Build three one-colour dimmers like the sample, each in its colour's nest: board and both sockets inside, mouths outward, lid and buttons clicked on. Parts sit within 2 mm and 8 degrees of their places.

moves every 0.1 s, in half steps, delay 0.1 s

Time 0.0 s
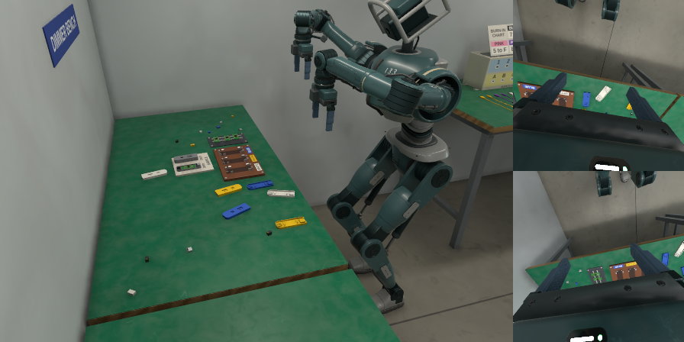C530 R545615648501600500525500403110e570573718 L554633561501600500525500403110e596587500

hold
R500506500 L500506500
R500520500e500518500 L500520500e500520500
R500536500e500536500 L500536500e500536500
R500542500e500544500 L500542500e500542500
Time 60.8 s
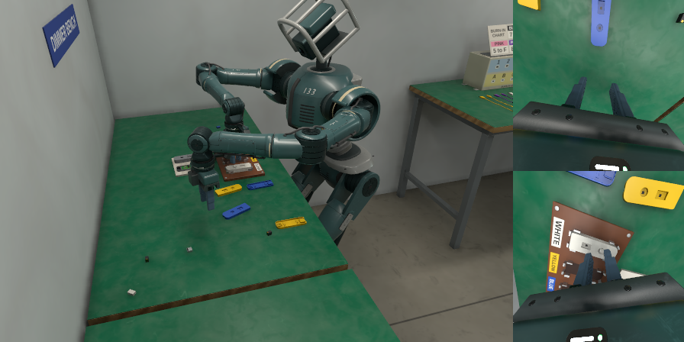C530 R477675576500600500439500420026e446611644 L459669493500600500548500412043e534614484

R500500500500406500500e499500502
R500500500500412500500
R500500500500432500500
R500500500502456501500
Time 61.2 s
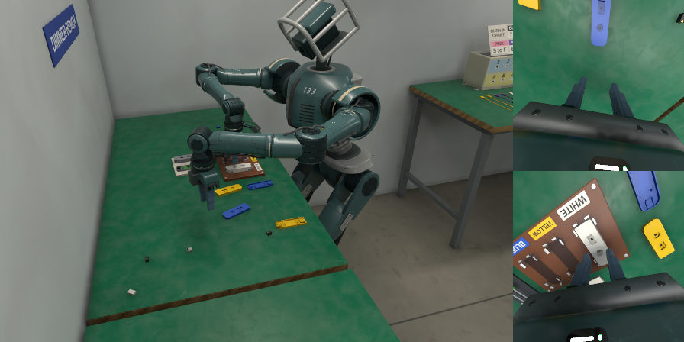C530 R477675576500600500505500400028e446611644 L459669493500600500548500412043e534614484

R500500500502478501500
R500500500500494500500
hold
hold
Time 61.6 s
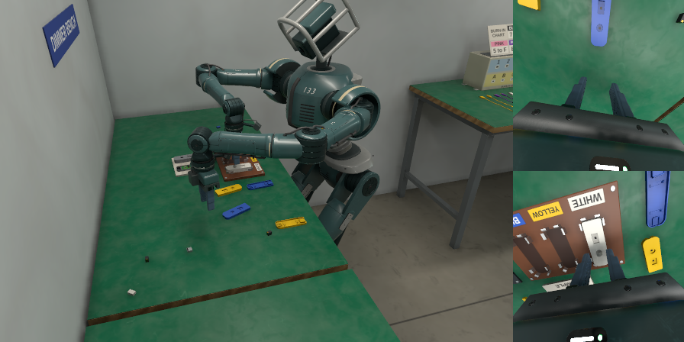C530 R477675576500600500526500403028e446611644 L459669493500600500548500412043e534614484

R500510500500502500493
R500520500500504500500
R500522500
R500518500
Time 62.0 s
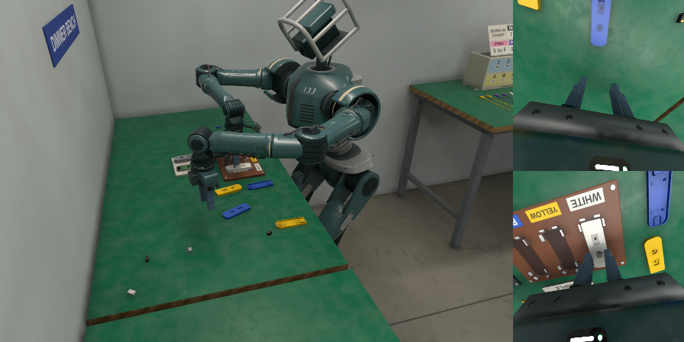C530 R477677576500600500524500403021e446613644 L459669493500600500548500412043e534614484

R500512500
R500508500
hold
R500502500
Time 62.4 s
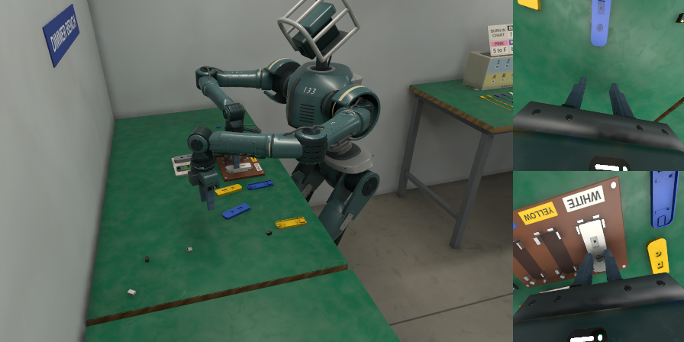C530 R477680576500600500524500403021e446614643 L459669493500600500548500412043e534614484

R500500500500500500486
hold
hold
hold
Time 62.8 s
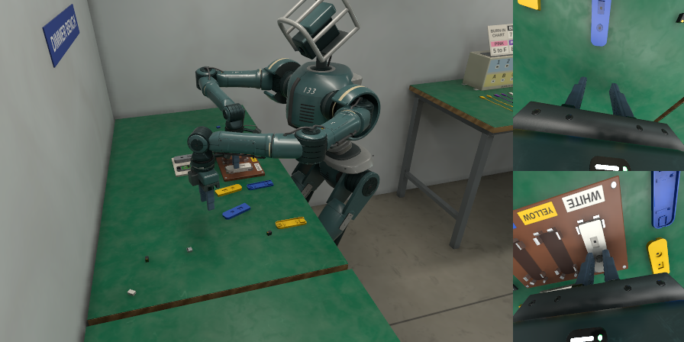C530 R477681576500600500524500403012e446614643 L459669493500600500548500412043e534614484

hold
R500500500500500500496
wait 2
R500488500
R500476500501502498500
R492470506502506494500
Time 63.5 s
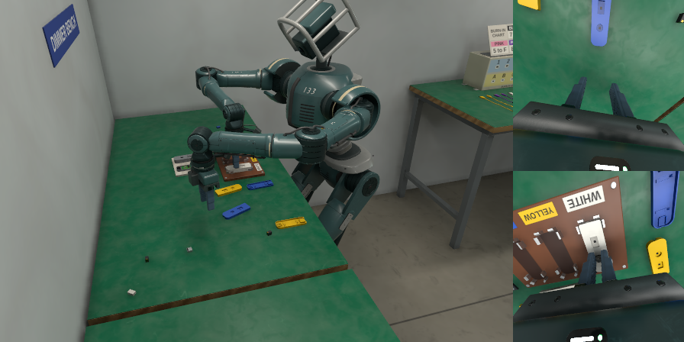C530 R477680576500600500524500403011e446614643 L459669493500600500548500412043e534614484

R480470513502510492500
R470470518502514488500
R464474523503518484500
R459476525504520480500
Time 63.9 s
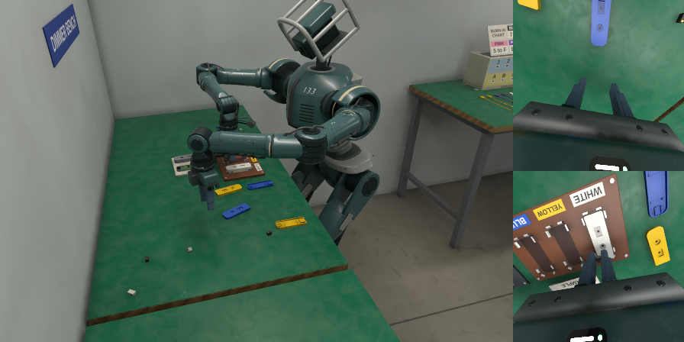C530 R473673578506600501517500401011e446612649 L459669493500600500548500412043e534614484

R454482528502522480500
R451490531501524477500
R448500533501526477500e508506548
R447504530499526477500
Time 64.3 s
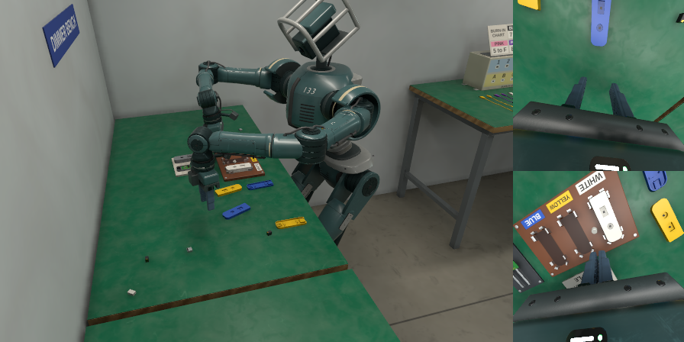C530 R464669584522597500500500400004e447613660 L459669493500600500548500412043e534614484

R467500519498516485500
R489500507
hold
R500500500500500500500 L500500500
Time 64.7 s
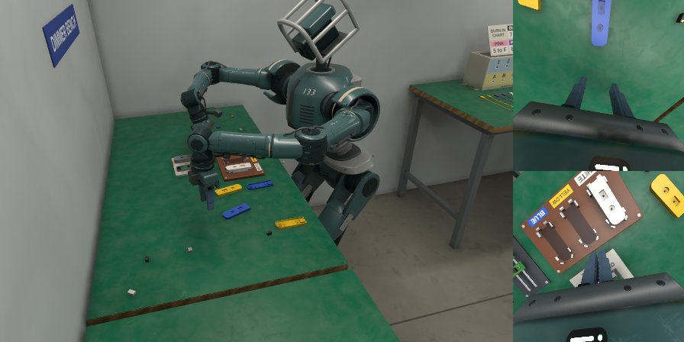C530 R456669588533594496488500401004e449615666 L459669493500600500548500412043e534614484

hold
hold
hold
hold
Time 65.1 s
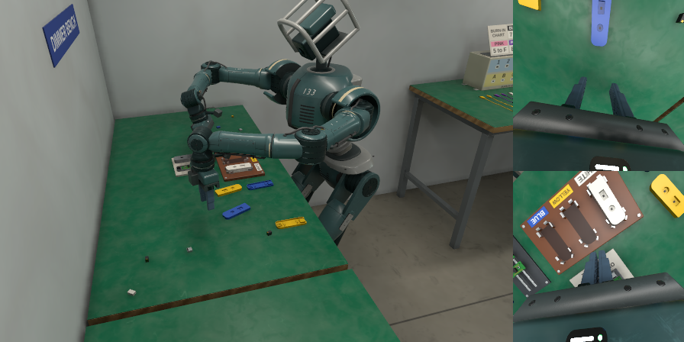C530 R456669589533594495487500401004e449615666 L459669493500600500548500412043e534614484

R514500488501496502540
R533500472500492506540
R559500451500486513540
R578500434501480517540
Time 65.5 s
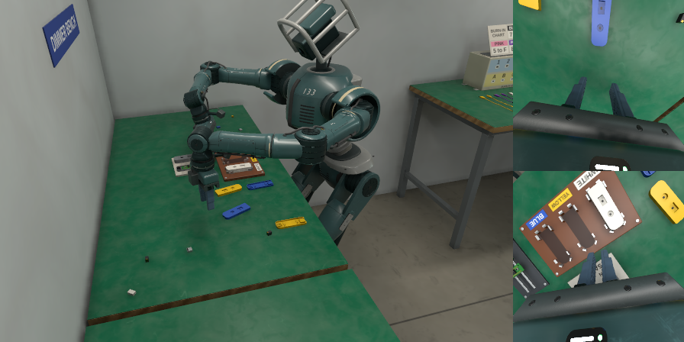C530 R460669586531595497491500400016e448614663 L459669493500600500548500412043e534614484

R589502424501476519500e493480398
R592502421499474518500e502474388
R594502422499474518500
R594506422497476518500
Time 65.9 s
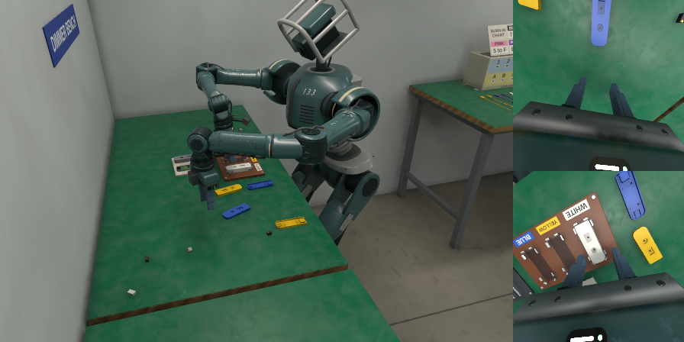C530 R478669570518598501508500400052e447610641 L459669493500600500548500412043e534614484

R584526427495478517500
R573548436495478517500
R548552458497482511500
R523542478498488508500
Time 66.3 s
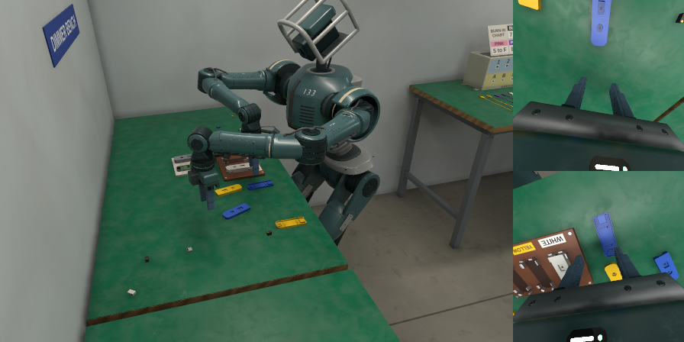C530 R497675554504600501526500403056e453609615 L459669493500600500548500412043e534615484

R507524492
R501508498
R500500500498500499500
hold
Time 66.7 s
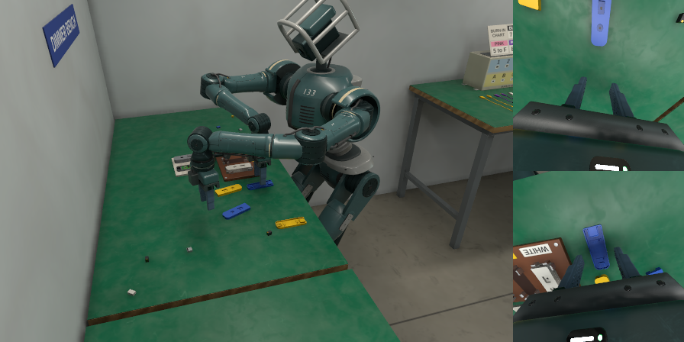C530 R501681551500600501531501405056e455612610 L459669493500600500548500412043e534615484

R500502500500500500488
R498512501
R498522501
R499524502
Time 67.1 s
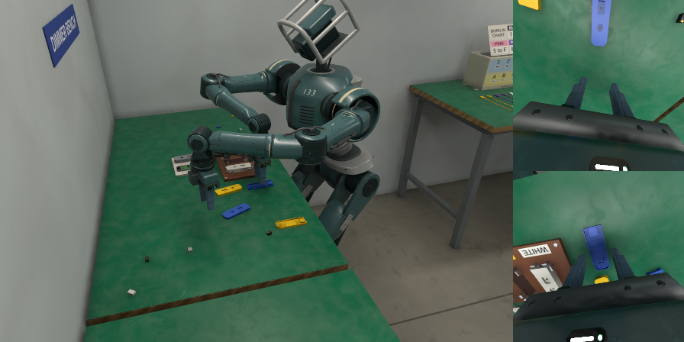C530 R500682551500600500531500405044e455612610 L459669493500600500548500412043e534615484

R502524501
R500518500
R500510500
R500504500
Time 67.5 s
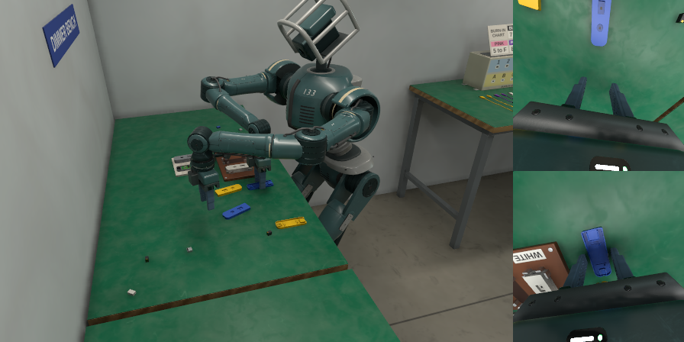C530 R500687551500600500531500405044e455615609 L459669493500600500548500412043e534615484

hold
R500500500500500500482
hold
hold
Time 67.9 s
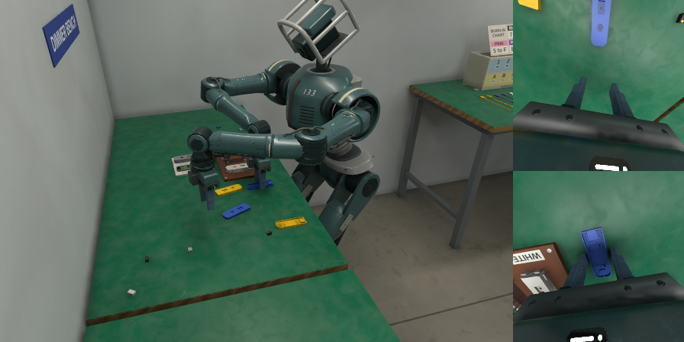C530 R501687551500600500531500405039e455615609 L459669493500600500548500412043e534615484

hold
hold
R500500500500500500492
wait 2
R497480503
R495460511
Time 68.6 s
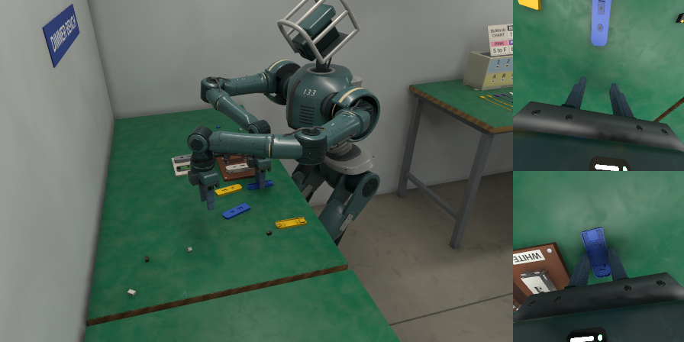C530 R501687551500600500531500405033e455615609 L459669493500600500548500412043e534615484

R483440537
R468432566500502500500
R454452591
R445478609500502500500e472480623 L500500500
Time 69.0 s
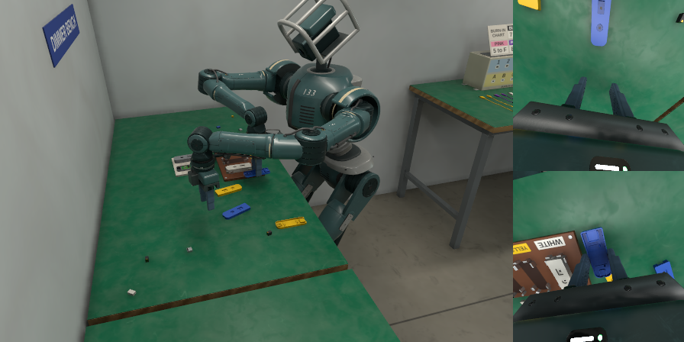C530 R497675559500600500531500405033e452608619 L459669493500600500548500412043e534615484

R443494614502504501500
R442498618502504501500
R442502618
R442504616502502501500
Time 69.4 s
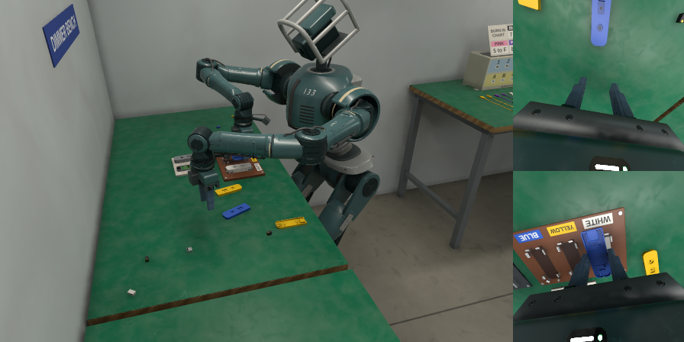C530 R484672584500600499528499404033e447607649 L459669493500600500548500412043e534614484

R445512613502504501500e538516645
R451522602
R464530573502502501500
R479532542
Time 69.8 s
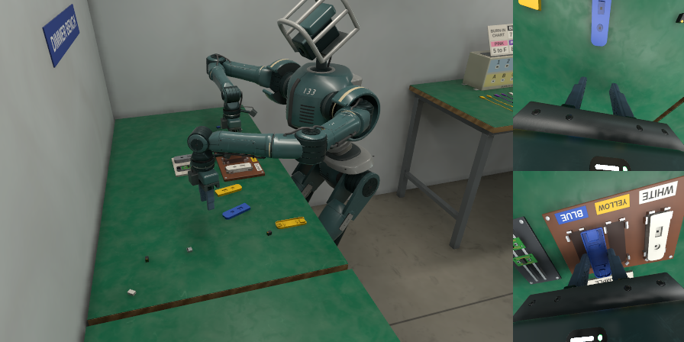C530 R472675608500600499527499404033e455611681 L459668493500600500548500412043e534614484

R493520517
hold
hold
hold
